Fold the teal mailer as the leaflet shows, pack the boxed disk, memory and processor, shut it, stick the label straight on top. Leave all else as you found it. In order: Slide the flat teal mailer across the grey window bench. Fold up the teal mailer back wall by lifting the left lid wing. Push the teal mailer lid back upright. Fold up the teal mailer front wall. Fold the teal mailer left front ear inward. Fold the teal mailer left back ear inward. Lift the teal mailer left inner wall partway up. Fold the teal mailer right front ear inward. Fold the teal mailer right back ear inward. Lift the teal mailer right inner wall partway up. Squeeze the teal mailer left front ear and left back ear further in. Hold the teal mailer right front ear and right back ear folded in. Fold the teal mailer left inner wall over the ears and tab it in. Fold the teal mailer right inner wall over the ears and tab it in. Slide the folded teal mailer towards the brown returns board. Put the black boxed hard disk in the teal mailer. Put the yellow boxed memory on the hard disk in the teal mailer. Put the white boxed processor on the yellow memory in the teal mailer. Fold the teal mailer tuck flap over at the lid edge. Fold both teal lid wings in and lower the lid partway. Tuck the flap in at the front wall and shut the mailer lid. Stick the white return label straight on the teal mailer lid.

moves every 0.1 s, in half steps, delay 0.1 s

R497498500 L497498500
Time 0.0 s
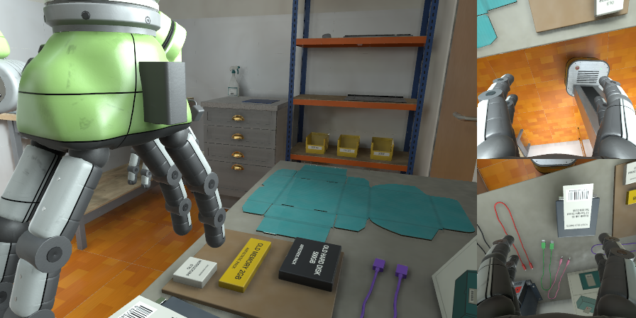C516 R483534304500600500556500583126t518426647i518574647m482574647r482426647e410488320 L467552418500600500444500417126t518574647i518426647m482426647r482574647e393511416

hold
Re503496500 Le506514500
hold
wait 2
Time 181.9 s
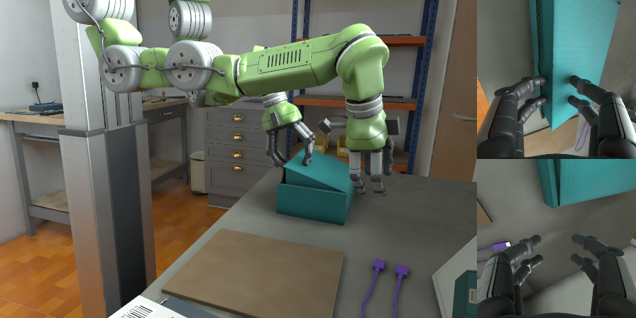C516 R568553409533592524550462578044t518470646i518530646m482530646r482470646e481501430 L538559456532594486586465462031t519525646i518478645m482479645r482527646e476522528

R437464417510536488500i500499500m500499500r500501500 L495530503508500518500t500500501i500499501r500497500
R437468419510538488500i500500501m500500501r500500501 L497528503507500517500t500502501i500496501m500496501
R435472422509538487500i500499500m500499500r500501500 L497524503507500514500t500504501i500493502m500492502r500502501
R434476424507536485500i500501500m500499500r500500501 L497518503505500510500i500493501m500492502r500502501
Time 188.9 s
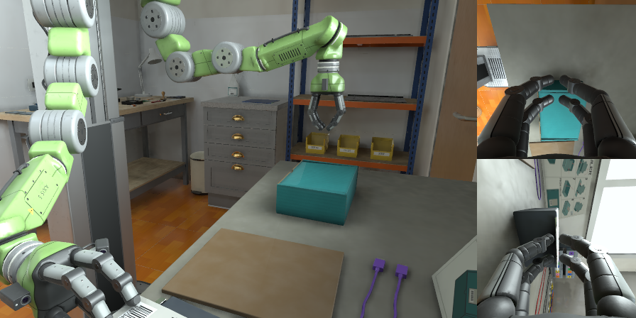C516 R469567331585504448504400498003t519491647i518510647m482511647r482489647e405536435 L567543499504600499591496459007t519512647i518488647m482488647r482512646e496496532

Rt500504500i500495500m500495500r500505500
Rt500501499i500498499m500499499r500501499
Rt500505497i500493496m500493497r500506497
Rt500509495i500487493m500488494r500512494
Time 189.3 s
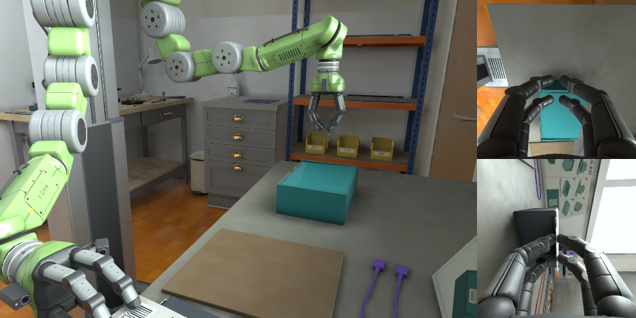C516 R469567331585504448504400498000t519494647i518508647m482508647r482493647e405536435 L567543499504600499591496459007t519512647i518488647m482488647r482512646e496496532

Rt500511495i500484492m500484493r500515493
R497498503m500485493
Rr500512494
hold
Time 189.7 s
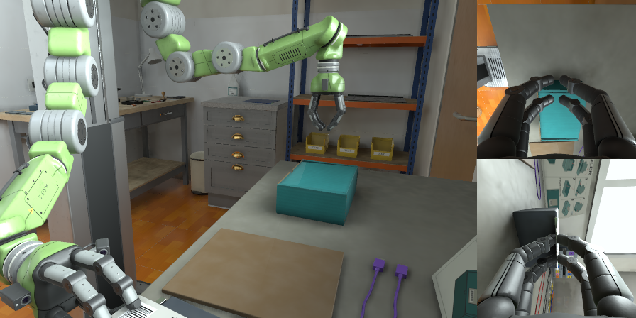C516 R469567331585504448504400498000t519495646i518507646m482506646r482495645e405536435 L567543499504600499591496459007t519512647i518488647m482488647r482512646e496496532

R496488505
R493470505502500501500
R492454506503500505500
R491442508505500510500
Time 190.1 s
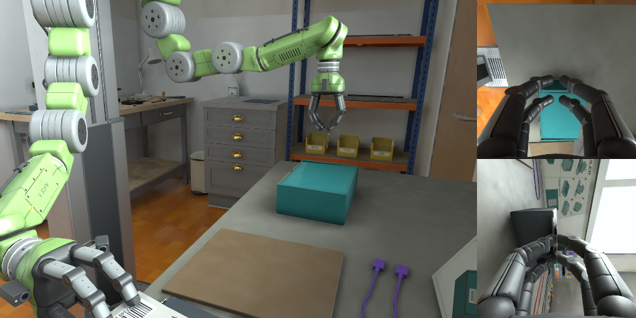C516 R469564331585505448504400497000t519495646i518507646m482506646r482495645e405536437 L567543499504600499591496459007t519512647i518488647m482488647r482512646e496496532

R496436505507500514500
R502430501511500518500
R506424500513500522500
R507420498516500524500
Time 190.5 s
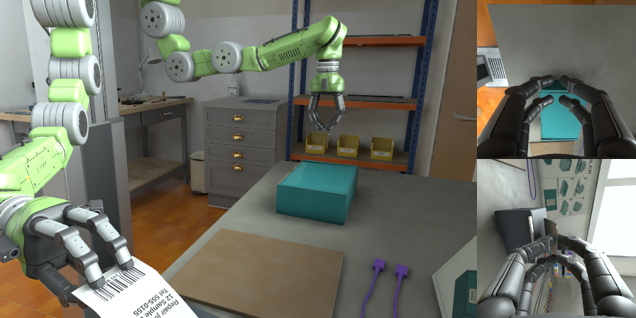C516 R468553331584515448513401492000t519495646i518507646m482506646r482495645e405532439 L567543499504600499591496459007t519512647i518488647m482488647r482512646e496496532

R524430512515500526500
R553452543513498527500
R579470568512498526500
R588474579510498525500
